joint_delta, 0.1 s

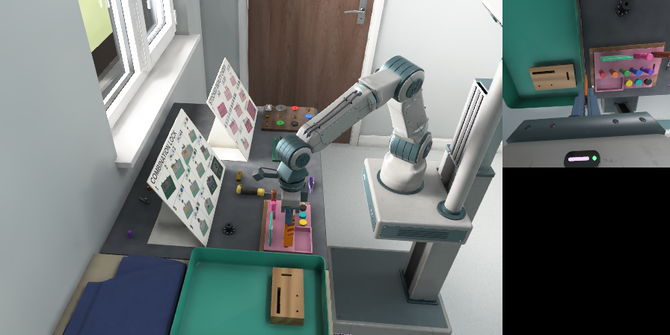R joints -55 30 -17 86 10 65 35, 464 375 198, 0 1 -100, 1 -100 -1, 4. Torso joints 469. Base. Camera 492 1189 1005, 7 -79 -61, -100 -9 0

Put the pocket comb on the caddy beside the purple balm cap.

R529448490578488474460496 B500500500
